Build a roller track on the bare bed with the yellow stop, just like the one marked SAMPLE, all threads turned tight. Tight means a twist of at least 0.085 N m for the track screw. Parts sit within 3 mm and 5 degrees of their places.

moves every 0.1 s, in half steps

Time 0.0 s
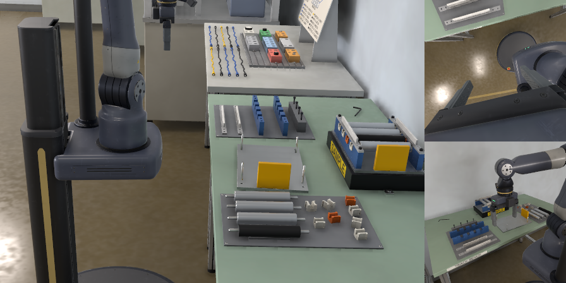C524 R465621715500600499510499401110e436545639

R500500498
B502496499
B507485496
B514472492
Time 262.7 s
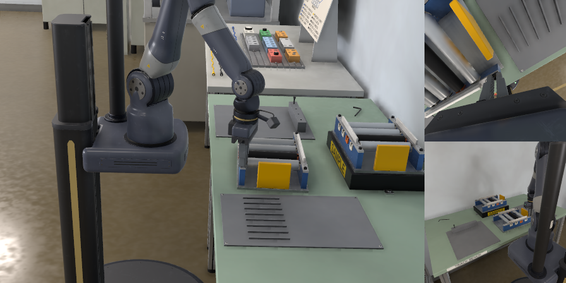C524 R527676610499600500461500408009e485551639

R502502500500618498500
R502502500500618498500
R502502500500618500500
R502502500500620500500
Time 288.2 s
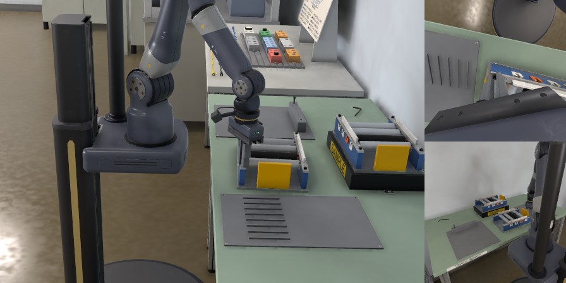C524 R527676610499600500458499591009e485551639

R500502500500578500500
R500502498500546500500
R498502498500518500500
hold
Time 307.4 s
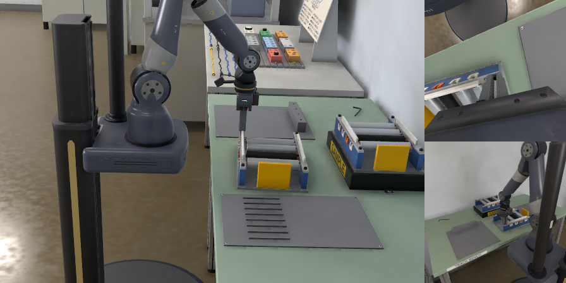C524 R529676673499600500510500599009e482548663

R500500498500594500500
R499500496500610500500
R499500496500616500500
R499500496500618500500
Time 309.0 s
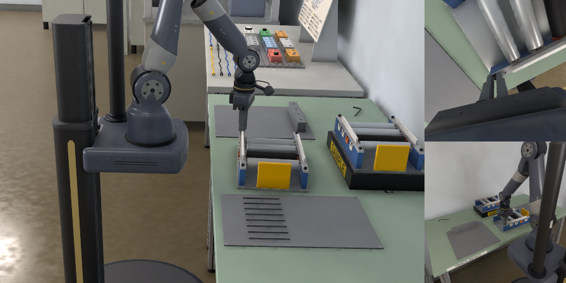C524 R529676673500600500464500407009e482548663

R495500497500616502500
R496500499500618502500
R498500498500618502500
R498500498500616500500
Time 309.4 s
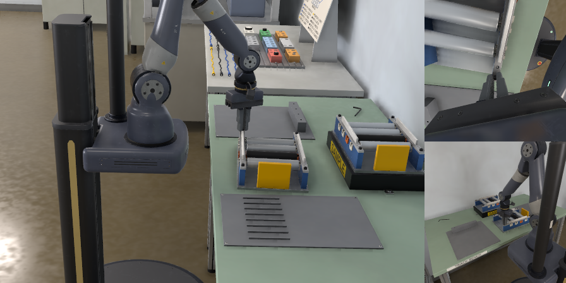C524 R529676673499600500406499467009e482548663

R498500498500616500500
R498500498500618500500
R498500498500618500500
R498500498500614500500
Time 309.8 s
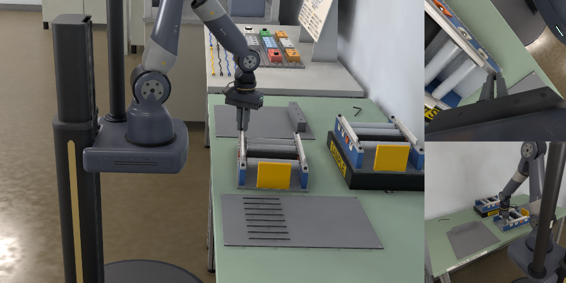C524 R529676673499600499415500552009e482548663

R498500498500598500500
R498500498500576500510
R498500498500516500507
R498500498500452500500
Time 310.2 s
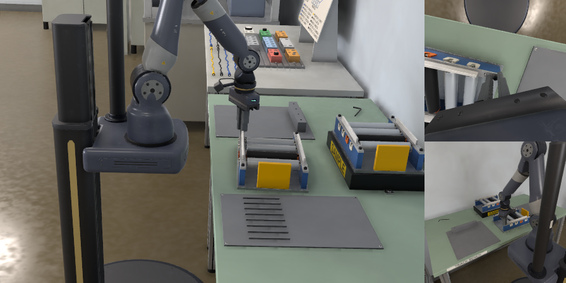C524 R529676673499600499449500586016e482548663

R500500498500410500500
R502500498500392500500
R500500500500384500500
R500498500500384500500
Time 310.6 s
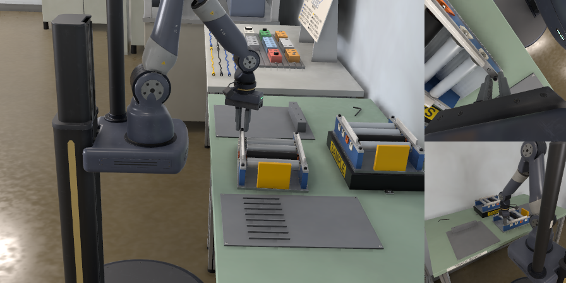C524 R529676673499600499404500528016e483548663

R500498498500382500500
R500498498500382500500
R500500500500382500500
R500500500500382500500
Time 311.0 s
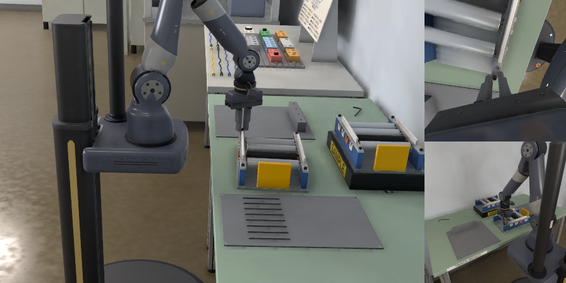C524 R529676673500600499418499443016e482548663

R500500498500384500500
R500500498500382500500
R500500500500382500500
R500498500500384500500
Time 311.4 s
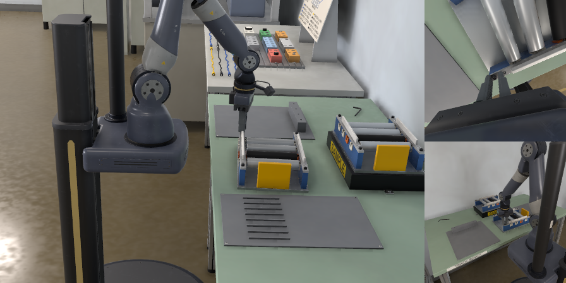C524 R529676673500600500491500400016e482548663

R498498498500384500500
R498500498500382500500
R500500498500382500500
R500500500500384500500
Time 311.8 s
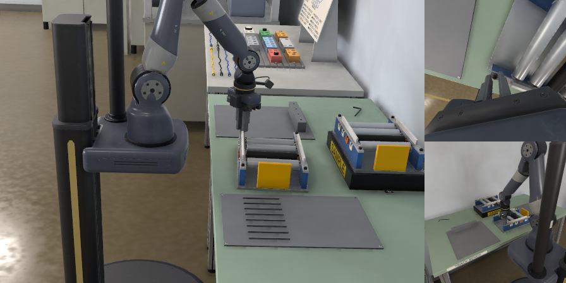C524 R529676673499600500570501429016e482548663

R500500500500382500500
R500500498500382500500
R500498498500382498500
R500498498500384498500
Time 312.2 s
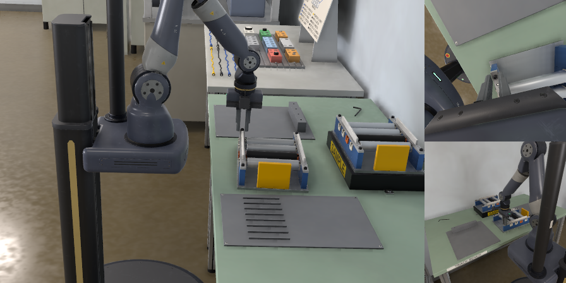C524 R529676673499600500600501508016e482548663

R498500498500382500500
R500500500500382500500
R500500500500382500500
R500500498500384500500
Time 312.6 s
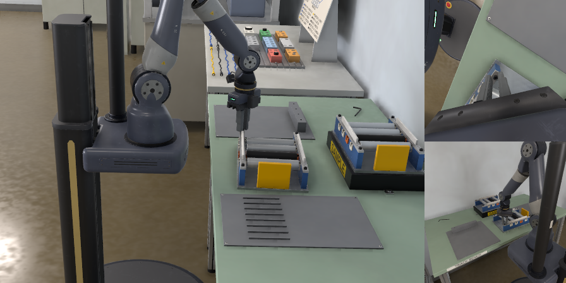C524 R529676673499600500558501582016e483548663

R500500498500400500500
R500498498500420500484
R498498500500454500500
hold
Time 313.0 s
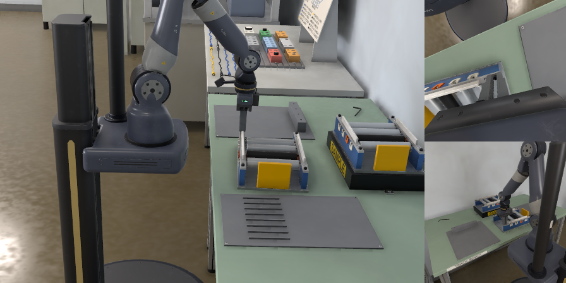C524 R529676673499600499502501600009e483548663

hold
hold
hold
R498500498500532500500
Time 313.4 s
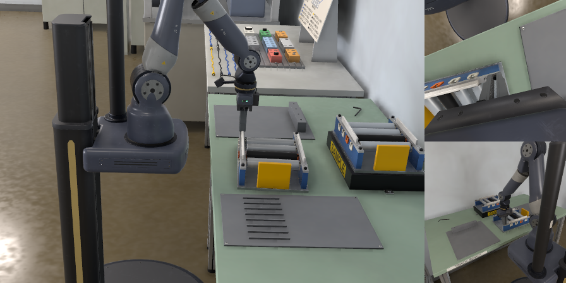C524 R529676673499600500505501600009e483548663

R498500498500566500500
R498500498500592500500
R498500498500608500500
R498500498500616500500
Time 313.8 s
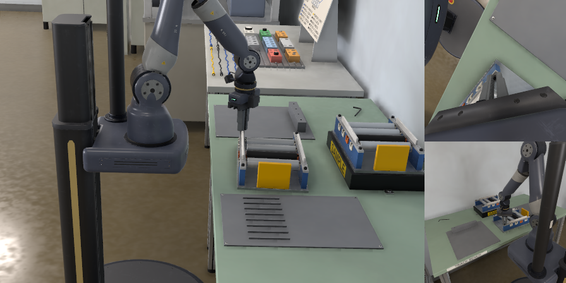C524 R529676673499600500569501573009e483548663

R497500496500618500500
R497500496500620500500
R497500496500618500500
R497500496500618500500
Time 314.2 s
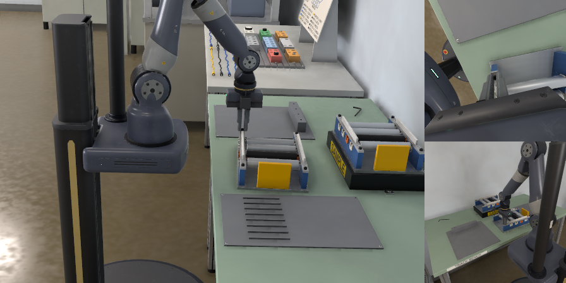C524 R529676673500600500600500494009e482548663

R497500496500620502500
R497500496500618502500
R497500496500618502500
R497500496500620500500
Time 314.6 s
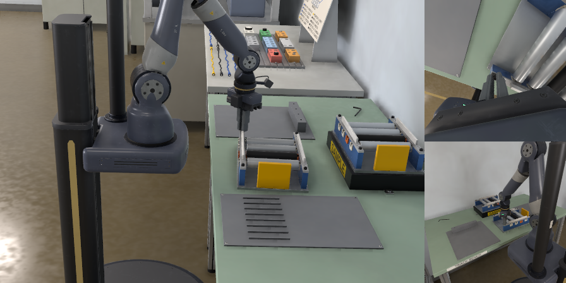C524 R529676673500600500559500419009e482548663

R497500496500618500500
R497500496500618502500
R497500496500618502500
R497500496500618502500
